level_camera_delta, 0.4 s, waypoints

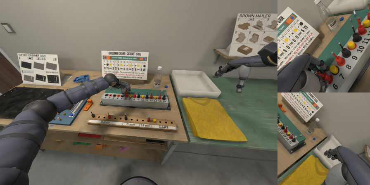R 398 243 349, 0 100 0, -18 0 98, 96, tips 15 -12 123, 21 106 124, 4 106 125, -13 107 122, -28 104 102. L -96 486 532, 1 100 2, -45 2 -89, 3, tips 11 -35 123, 29 -53 124, 4 -52 124, -12 -50 122, -28 -52 109. Base. Camera 581, 0 66 75, 100 0 0

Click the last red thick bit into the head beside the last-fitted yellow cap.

R501502503500500500500t500500500 L502517501499500500497t507472487i491512494m501506497r500499500l500499500
